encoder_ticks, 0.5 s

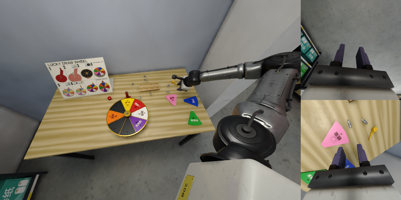R joints 70 108 -105 116 57 -37 -2, 298 -612 143, 41 -17 -90, 41 -85 34, 34. L joints 80 74 -98 131 76 -79 -1, 360 330 187, 0 0 -100, -86 -51 0, 34. Torso joints 420. Base. Head -56 57. Camera 199 -58 737, 31 -46 -83, -83 -56 0
2846,3276,855,3366,2694,1629,2021,34,2957,2891,935,3543,2912,1150,2040,34,420,0,0,2048,1411,2692

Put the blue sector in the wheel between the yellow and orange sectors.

2789,3257,759,3229,2984,1595,2149,34,2955,2890,934,3542,2909,1152,2040,34,422,0,0,2048,1411,2692
